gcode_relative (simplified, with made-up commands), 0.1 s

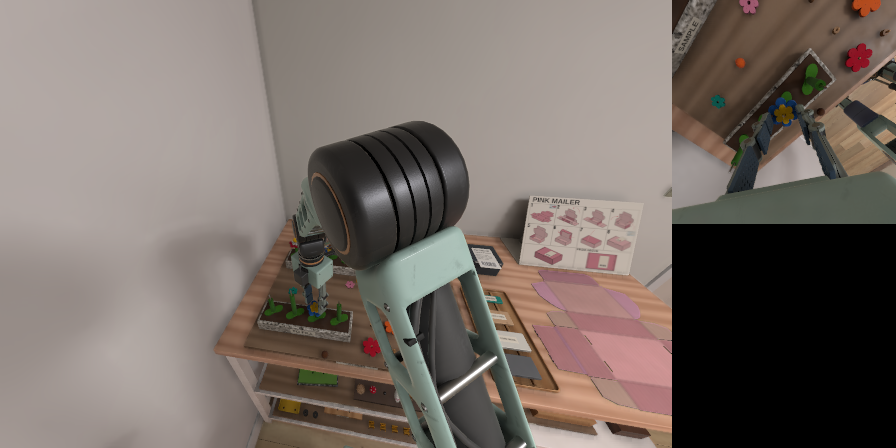R 392 313 141, 0 0 -100, -44 -90 0, 42. Base. Camera 6 156 720, 79 19 -58, 24 -97 0

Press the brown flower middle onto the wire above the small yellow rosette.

G91 G1 X-2.6 Y-1.6 Z6.6 A0.0 B0.0 C0.5 S42.1
